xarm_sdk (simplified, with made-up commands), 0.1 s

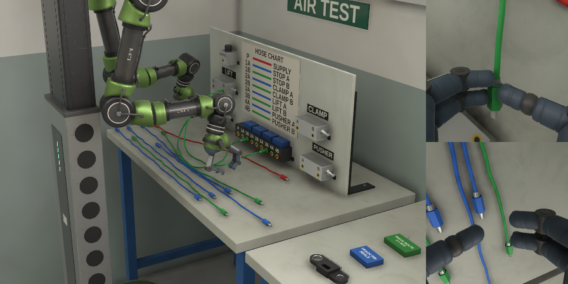R 313 -300 926, 33 -12 -94, 94 1 33, 24, tips 0 -21 129, 12 20 131, -12 20 131. L 481 308 914, 19 -31 -93, -49 79 -36, 4, tips 0 9 125, 12 -11 130, -12 -14 132. Base. Camera -658 -2025 1776, 44 83 -35, 88 -47 -1
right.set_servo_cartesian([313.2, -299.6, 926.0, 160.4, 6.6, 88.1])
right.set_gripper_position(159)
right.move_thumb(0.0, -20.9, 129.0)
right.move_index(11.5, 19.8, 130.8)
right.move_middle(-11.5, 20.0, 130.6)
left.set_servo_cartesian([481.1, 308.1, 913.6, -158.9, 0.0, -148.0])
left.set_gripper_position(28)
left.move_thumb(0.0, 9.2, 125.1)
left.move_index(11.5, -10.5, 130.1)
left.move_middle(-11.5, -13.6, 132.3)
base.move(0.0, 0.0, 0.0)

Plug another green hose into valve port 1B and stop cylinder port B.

right.set_servo_cartesian([313.4, -299.7, 925.8, 160.5, 6.6, 88.1])
right.move_thumb(0.0, -21.1, 129.1)
right.move_index(11.5, 19.9, 130.7)
right.move_middle(-11.5, 20.7, 130.4)
left.set_servo_cartesian([470.9, 296.8, 928.5, -151.3, -1.6, -155.6])
left.set_gripper_position(0)
left.move_thumb(0.0, -4.2, 116.5)
left.move_index(11.5, 3.2, 121.6)
left.move_middle(-11.5, 3.3, 121.9)
base.move(0.2, 0.0, 0.0)
